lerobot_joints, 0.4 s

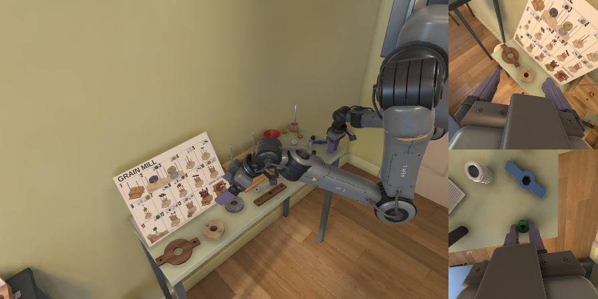R joints -26 -8 19 106 -6 -73 3, 268 -332 16, 10 -3 -99, -31 -95 0, 25. L joints -13 -4 17 131 5 -75 -4, 441 384 286, 63 22 -74, 32 -95 0, 94. Torso joints 597. Base. Camera 52 892 908, 48 -65 -59, -84 -53 -9
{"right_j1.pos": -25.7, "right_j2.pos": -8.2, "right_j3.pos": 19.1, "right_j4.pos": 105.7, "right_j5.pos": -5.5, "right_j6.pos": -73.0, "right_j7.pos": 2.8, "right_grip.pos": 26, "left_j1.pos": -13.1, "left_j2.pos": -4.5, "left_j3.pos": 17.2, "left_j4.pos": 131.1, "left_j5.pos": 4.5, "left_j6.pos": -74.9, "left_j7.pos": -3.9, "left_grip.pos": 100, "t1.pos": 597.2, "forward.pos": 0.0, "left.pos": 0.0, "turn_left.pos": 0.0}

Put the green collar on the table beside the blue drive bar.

{"right_j1.pos": -25.7, "right_j2.pos": -8.2, "right_j3.pos": 19.1, "right_j4.pos": 105.7, "right_j5.pos": -5.5, "right_j6.pos": -73.0, "right_j7.pos": 2.8, "right_grip.pos": 42, "left_j1.pos": -13.1, "left_j2.pos": -4.5, "left_j3.pos": 17.2, "left_j4.pos": 131.0, "left_j5.pos": 4.5, "left_j6.pos": -74.9, "left_j7.pos": -3.9, "left_grip.pos": 100, "t1.pos": 597.2, "forward.pos": 0.0, "left.pos": 0.0, "turn_left.pos": 0.0}
